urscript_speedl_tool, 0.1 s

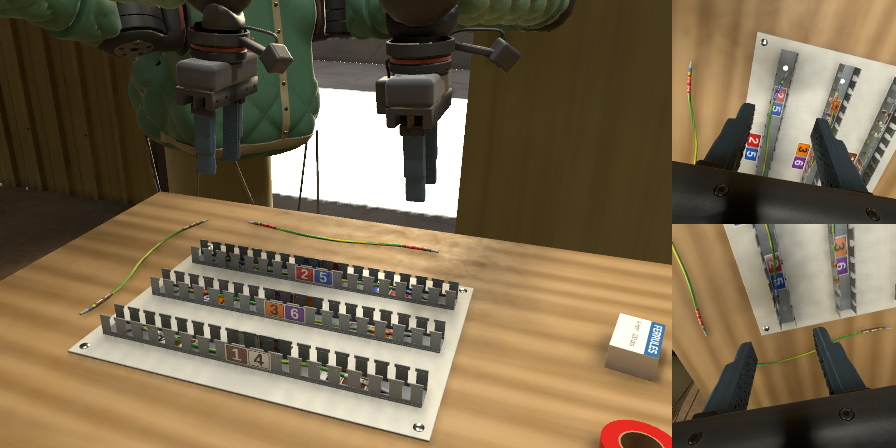R -142 224 723, -7 100 3, -33 0 -94, 50. L 97 224 639, 7 100 -2, -33 1 -94, 50. Camera 1177, 0 40 92, 100 -1 0

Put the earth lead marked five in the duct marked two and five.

speedl(in_tool([-0.006, 0.000, 0.000, 0.00, 0.00, 0.00]), a=5) # right
rq_move(139) # right
speedl(in_tool([0.004, -0.009, 0.000, 0.00, 0.00, 0.00]), a=5) # left
rq_move(138) # left
